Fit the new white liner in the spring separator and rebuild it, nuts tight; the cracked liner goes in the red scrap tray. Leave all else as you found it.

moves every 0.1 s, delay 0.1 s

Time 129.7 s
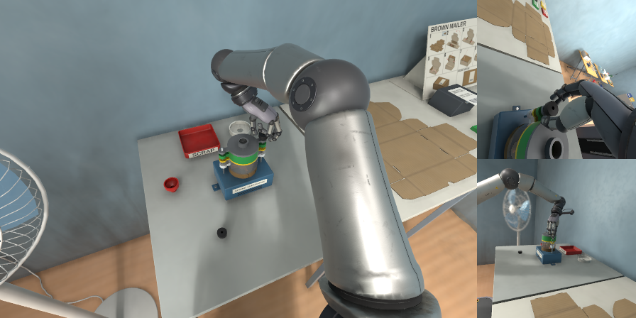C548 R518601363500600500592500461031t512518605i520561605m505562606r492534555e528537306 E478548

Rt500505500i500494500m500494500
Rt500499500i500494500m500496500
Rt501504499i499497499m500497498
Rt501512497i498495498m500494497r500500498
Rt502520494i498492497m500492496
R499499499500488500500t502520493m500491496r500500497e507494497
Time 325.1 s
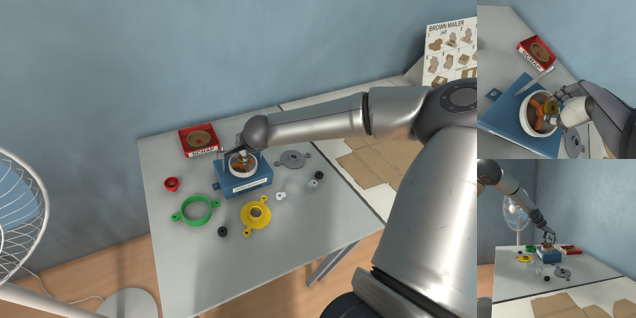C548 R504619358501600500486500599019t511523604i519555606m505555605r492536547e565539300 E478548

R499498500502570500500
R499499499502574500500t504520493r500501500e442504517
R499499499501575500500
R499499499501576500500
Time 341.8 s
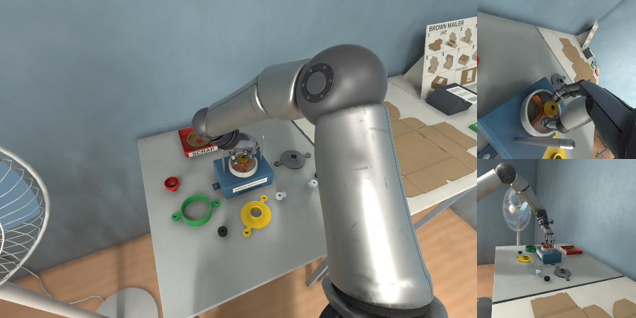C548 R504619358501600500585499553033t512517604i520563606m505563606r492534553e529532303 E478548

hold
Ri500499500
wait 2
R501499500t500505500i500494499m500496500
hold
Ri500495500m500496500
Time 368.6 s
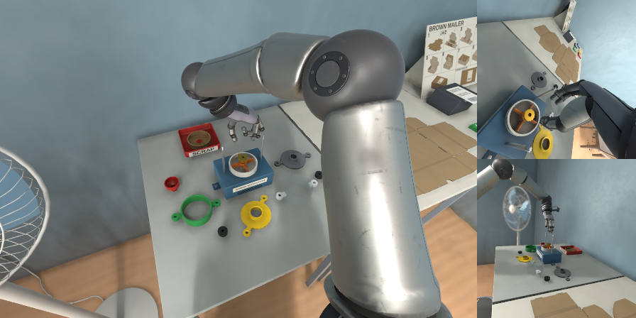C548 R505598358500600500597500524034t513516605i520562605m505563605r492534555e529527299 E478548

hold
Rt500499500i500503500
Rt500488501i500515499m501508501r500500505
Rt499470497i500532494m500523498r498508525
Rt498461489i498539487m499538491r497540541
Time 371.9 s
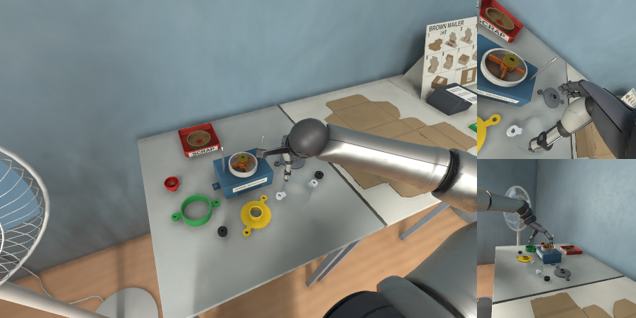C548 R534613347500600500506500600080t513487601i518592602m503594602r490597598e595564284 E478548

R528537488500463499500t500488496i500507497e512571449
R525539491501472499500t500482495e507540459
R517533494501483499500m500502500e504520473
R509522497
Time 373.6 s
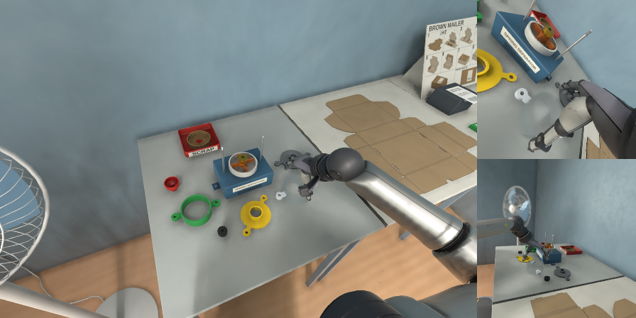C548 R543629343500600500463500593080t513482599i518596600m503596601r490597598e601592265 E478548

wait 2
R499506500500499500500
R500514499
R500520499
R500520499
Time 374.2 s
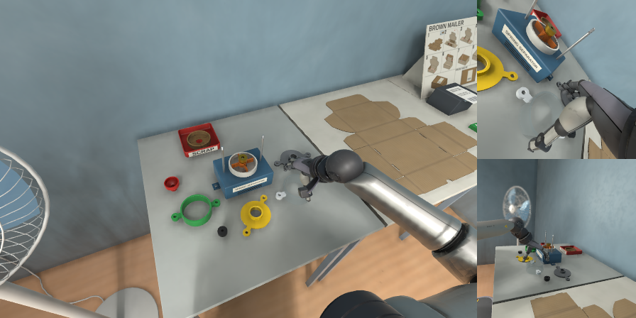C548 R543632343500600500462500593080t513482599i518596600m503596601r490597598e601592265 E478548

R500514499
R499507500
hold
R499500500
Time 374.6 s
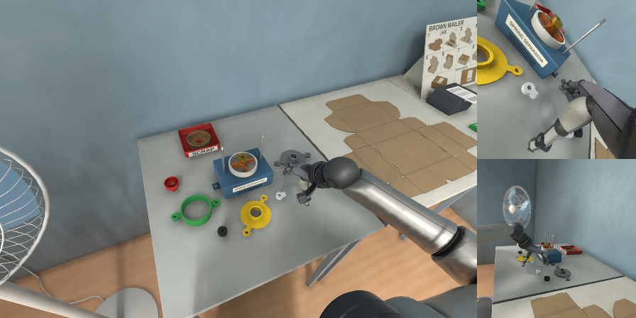C548 R543636343500600500462500592080t513482599i518596600m503596601r490597598e601593265 E478548

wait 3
Rt500505503i500497502m500495503r500496503
hold
Rm500495503r500495503
Rt500507503i500496503m500495502r500494502
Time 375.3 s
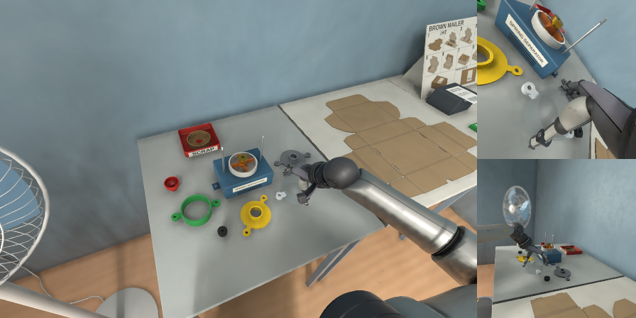C548 R543636343500600500462500592080t513486602i517594602m503592604r490594600e601593265 E478548

Rm500495501r500494501
Rt500505502i500495503m500495501r500495501
Rt500499500i500499501m500495500r500494500
Rt500504501i500496501m500499500r500496500
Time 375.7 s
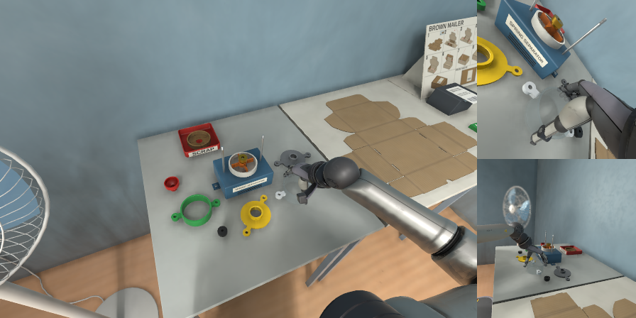C548 R543636343500600500462500592080t513488603i518591603m503587605r490586602e601593265 E478548

Rt500514503i500493502m500498500
Rt500523504i500489503m500496501
R499493500t500523504i500490503m500494501r500496501
R499482500t500523503i499487503m500490500r500494501
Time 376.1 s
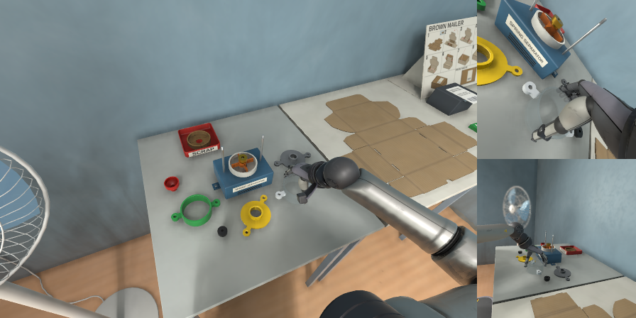C548 R543636343500600500462500592080t513493604i518589604m503588605r490585602e601593265 E478548

R499465500i499486504m500489500
R499447500t499522503
R499434500
R499426500
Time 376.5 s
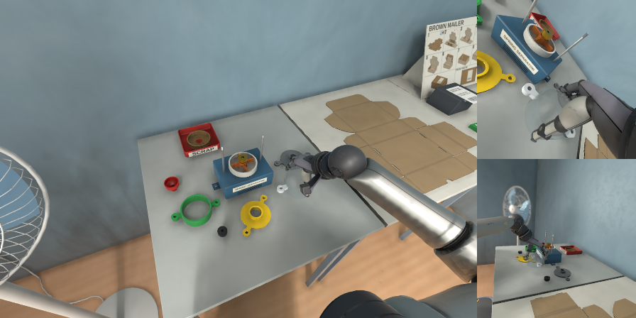C548 R543625344500600500462500593080t513492604i518589604m503586605r489584602e601592265 E478548

R493426501i499487503m501493500
R482428505
R466440511
R450455517i499490503
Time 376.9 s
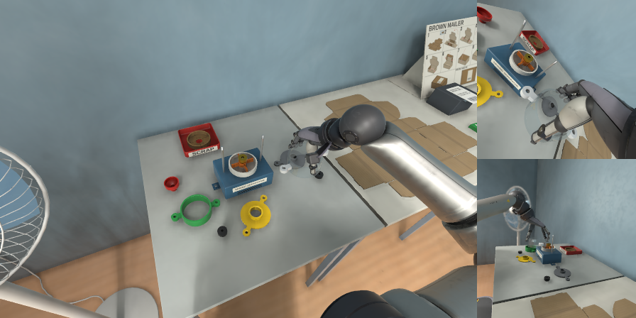C548 R540602345500600500462500592080t513491604i518587605m503585605r489583602e600584272 E478548

R438470521
R431479524
R429487524
R430495524
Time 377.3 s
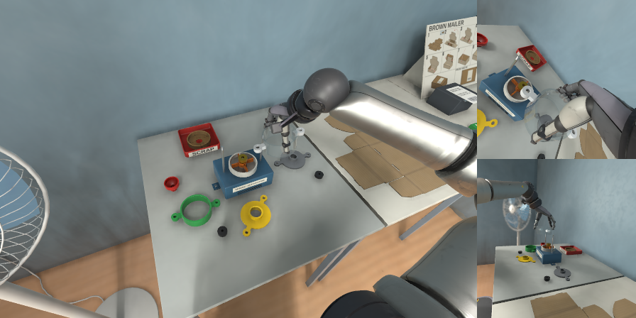C548 R522591351501600500462500593080t513491604i518587605m503585605r489583602e593562285 E478548

R441506520500499500500
R458517513
R477520507
R490515503
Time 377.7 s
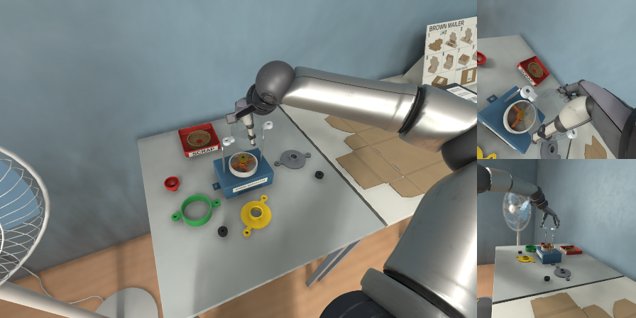C548 R504593357501600499461501592080t513491604i518587605m503586605r489583602e579547296 E478548

hold
Rt499525503i498491502m502493500r501496501
hold
hold
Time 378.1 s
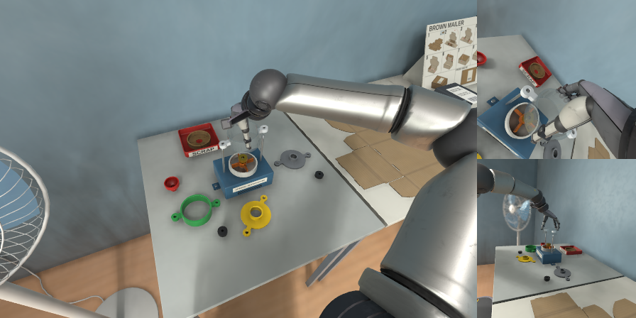C548 R503596358500600500461500592080t512491604i518588605m503586605r489583602e576547298 E478548

hold
hold
R499503498500501500500
R498507497500502500500
R498513497
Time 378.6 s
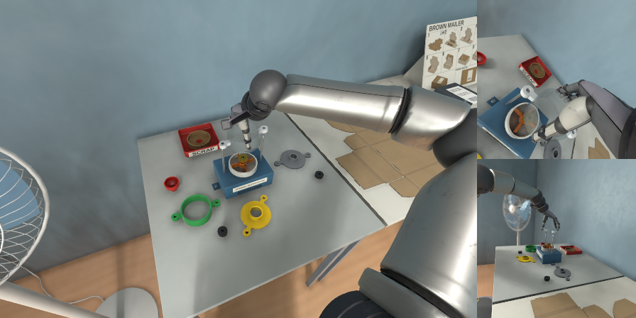C548 R503597358500600500462500592080t512492604i518588605m503586605r489583603e576547298 E478548

R498517498500502500500
R499525498t501524504m501492501r501497500
R499532498
R500536499
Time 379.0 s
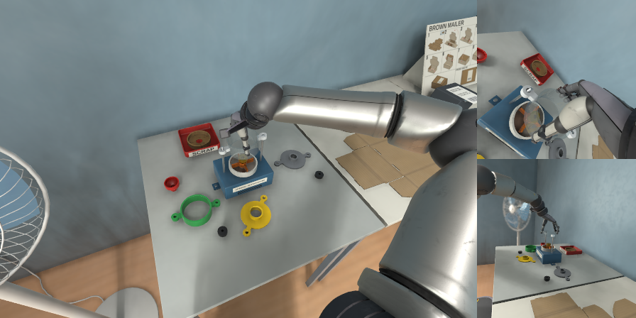C548 R502603357500600500464500593080t512491604i518588605m503586605r489584602e576548298 E478548

R500535499
R499530499
R499522499
Ri498491502
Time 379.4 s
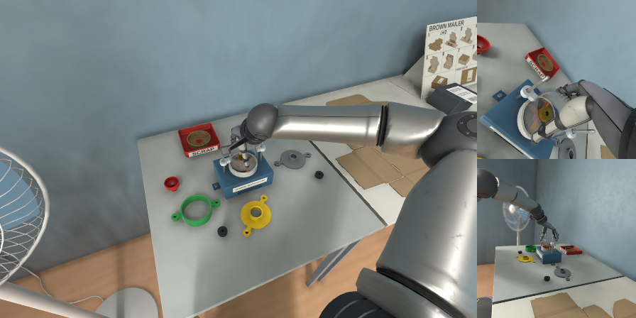C548 R502614357500600500464500593080t513490603i518588605m503586606r490584602e575551300 E478548

hold
hold
R499503499
hold
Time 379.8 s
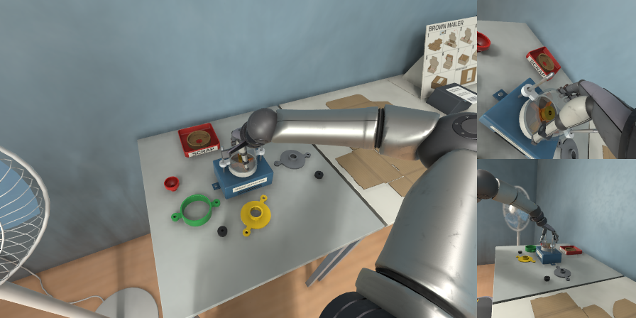C548 R502615358500600501464499593080t512490603i517588604m503586606r490584602e575552301 E478548

R499503499499500500500
hold
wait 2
Rt501513503i499496501m500496500r500498500
Rt501500500i500501500m500499500r500499500
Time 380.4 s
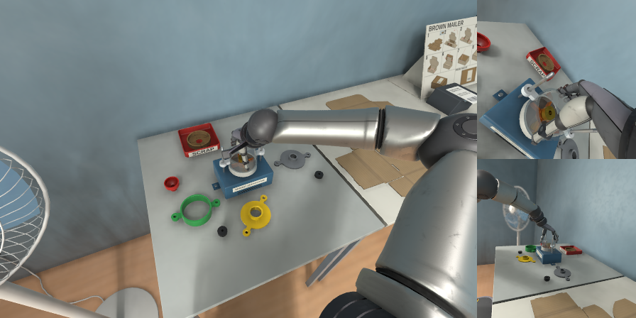C548 R502616358499600501464499593080t512490603i517588604m503586606r490584602e575552301 E478548

Rt500498499i500501499m500502500r500502500
Rt500497499i500503499m500503500r500503500
Rt500496498i500504498m500504499r500505500
Rt500494497i500507496m500507497r500510497
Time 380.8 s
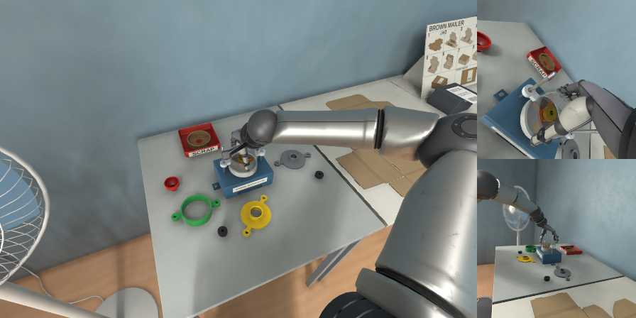C548 R502616357499600500464500593080t512488602i517590604m503588606r489586602e575552301 E478548

Rt501496498i501507496
Ri501507495m500505498r500506497
Ri501504497
Ri501500499
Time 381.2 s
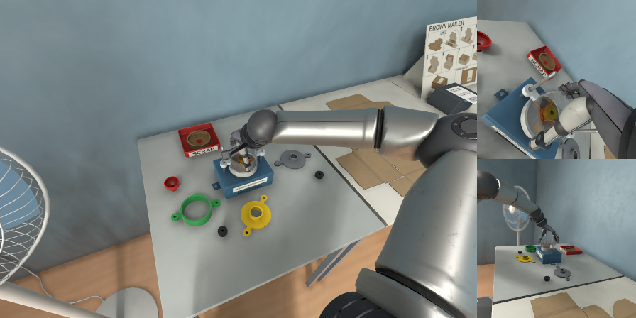C548 R502616357500600499464500593080t513483600i517596601m503595603r489595599e575552301 E478548

hold
Ri500499501
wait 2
R500495500
R500487499
R500481499
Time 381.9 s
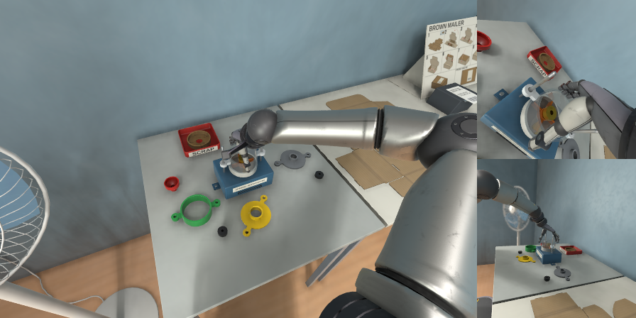C548 R502616357500600499464500593080t513483600i518595601m503596602r489596599e575552301 E478548

R499478499
R499481499
hold
hold
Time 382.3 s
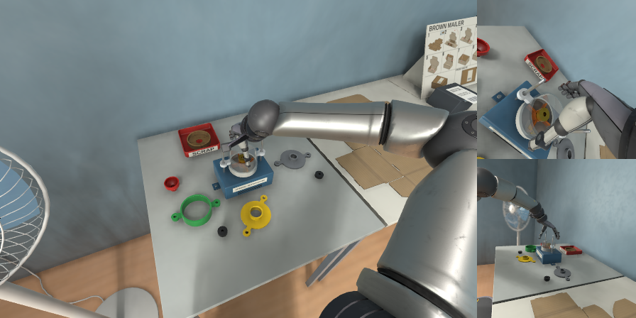C548 R502610357499600500464500593080t513483600i518595601m503596602r489596599e576550300 E478548

hold
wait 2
Rt500501500i500499500r500499501
Rt500503502i501497502m501498501r500482503
Rt500505503i502495503m502496502r501455493
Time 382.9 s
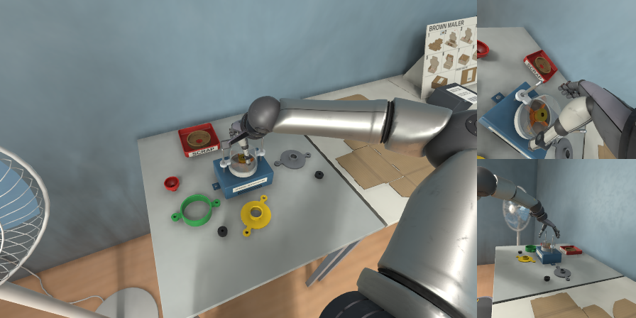C548 R502609357500600500464500593080t513483600i518595601m503596602r489596599e576550299 E478548

Rt500505503i502495503m502495503r502443469
Rm502496502r502458456
Rr502482464
Rr501497483
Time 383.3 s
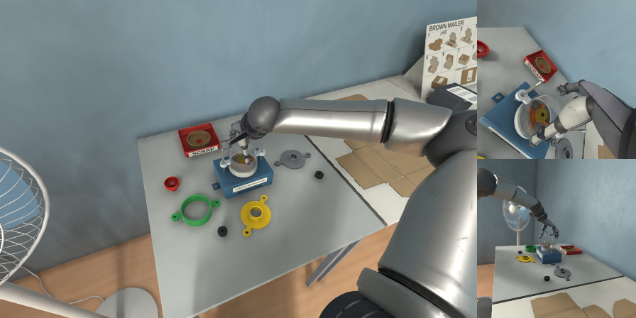C548 R502609357500600500464500593080t513488603i520590604m505591605r491537573e576550299 E478548

Rm500499500
R500499498500499500500t500504501i500496501m500495500r500500498
R503498488500492500500t500512501i500488501m500488500r500500499
R508497476500484500500t500516501i500487501m500488500
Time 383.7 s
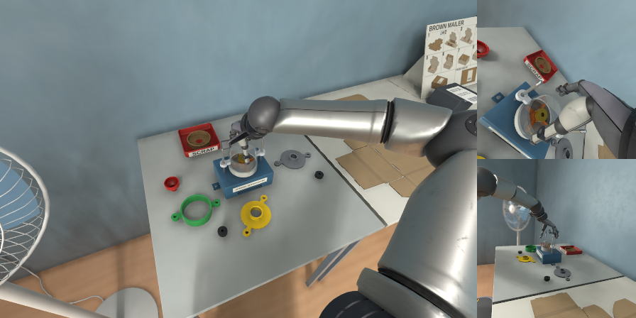C548 R502609357500600500463500593080t513490603i520588605m506589605r492534556e576550299 E478548

R514497458500473500500t500513500i500489500m500488500
R518496445501464500500t499503500i500499500m500498500
R520498436501458500500t500510500i500494500m500493500r500500499
R520503435501457500500t500503500i500501500m500499500r500501500
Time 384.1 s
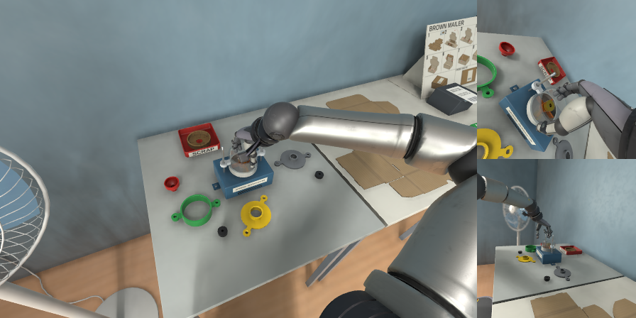C548 R506608347500600500442500582057t513505604i520575606m505575605r492534556e586555293 E478548

R517518444500463500500t500511500i500496500m500495500r500500499
R513535457500472500500t500498500i500499500m500499500r500500501
R507549474499483499500
R503554487t500495500
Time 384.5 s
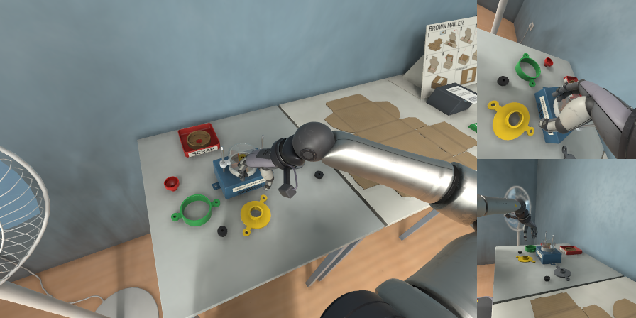C548 R512613329500600501414499551047t513512605i520572606m505572605r492534555e597572281 E478548

R500550495
R500541498500499500500
R500526499t500499500
hold
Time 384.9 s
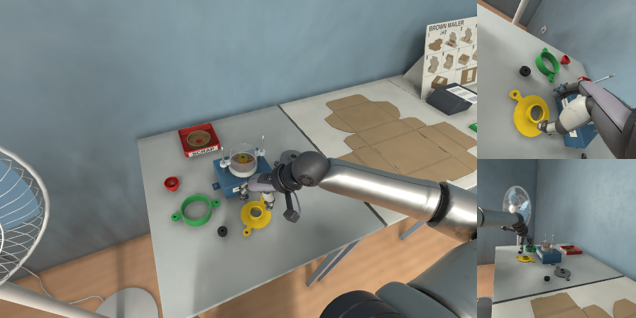C548 R513629325500600500410500544052t513508605i520572606m505572605r492534556e598576279 E478548

R499504500
hold
hold
hold
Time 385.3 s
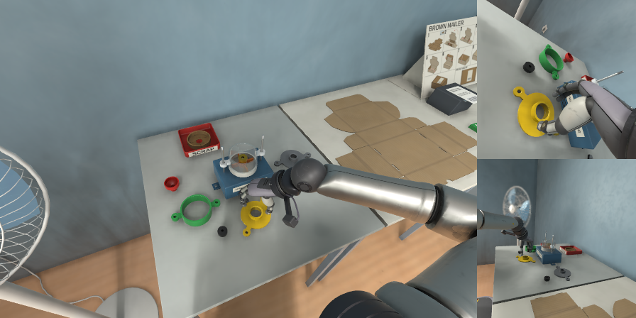C548 R513632325500600500410500544052t513507605i520572606m505572605r492534556e598576280 E478548

hold
R499507499
R499515499500501500500
R499520500
R499520500
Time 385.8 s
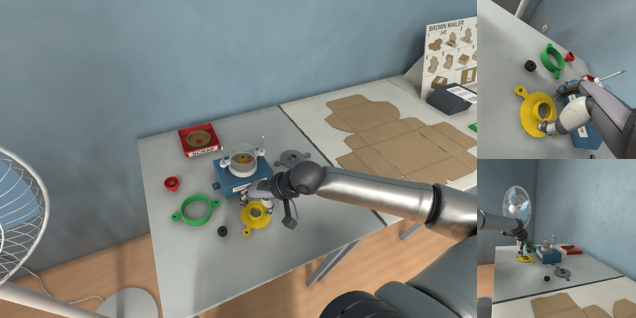C548 R513636325500600500411500545052t513507605i520572606m505572605r492534556e597575281 E478548

R499514500
hold
hold
hold
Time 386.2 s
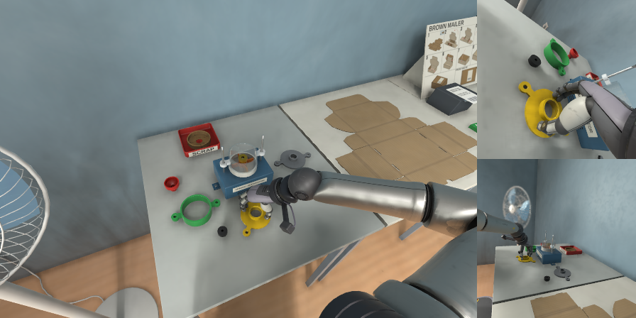C548 R513639325500600500411500545052t513507605i520572606m505572605r492534556e597574282 E478548

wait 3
Rt500504500i500496500m500495500
hold
Rt500504500i500496500m500495500
Rt500504500i500496500m500495500
